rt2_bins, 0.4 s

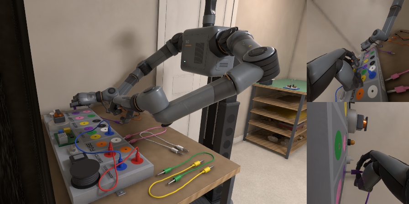R 751 -214 84, 66 -61 -43, 75 55 37, 0, tips 16 35 107, 25 58 109, 6 45 63, -14 43 56. L 595 178 137, 24 -43 -87, -41 77 -49, 9, tips 17 -28 107, 26 -64 109, 6 -44 75, -13 -40 67. Base. Camera 762 864 408, -40 -87 -28, -91 41 4

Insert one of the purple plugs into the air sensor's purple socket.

0 127 129 126 125 124 128 255 128 128 128 128 128 128 128 128 128 128 128 128 128 128 128 128 128 128 229 128 128 128 128 128 128 128 128 128 128 128 128 128 128 128
